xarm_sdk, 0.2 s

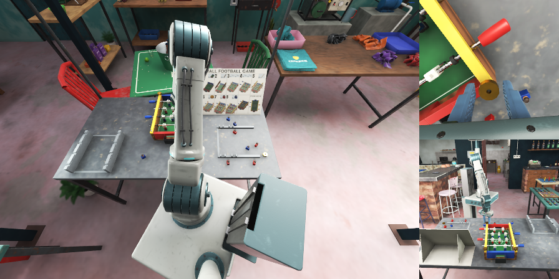R 294 -375 104, 0 1 -100, -100 6 0, 37. Base. Head -67 56. Camera -49 85 812, 22 -51 -83, -92 -39 0
arm.set_servo_cartesian([294.2, -374.7, 104.3, -180.0, 0.4, -93.7])
arm.set_gripper_position(288)
base.move(0.0, 0.0, 0.0)
head.move(-67.3, 56.1)

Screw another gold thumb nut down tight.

arm.set_servo_cartesian([294.4, -374.8, 104.1, -180.0, 0.3, -62.9])
head.move(-67.2, 56.0)
